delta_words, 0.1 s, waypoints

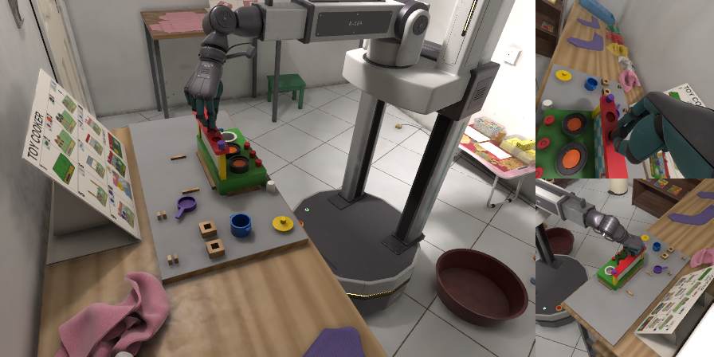R -123 446 807, -1 100 0, -26 0 -96, 15, tips 15 32 122, 24 62 123, 6 61 122, -7 29 64, -17 31 57. Base. Camera 1473, 2 61 79, 100 -4 0

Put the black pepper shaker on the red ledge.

R down 8 close 14t501511497i499494499m500495498r500499500l501500501 B501500500
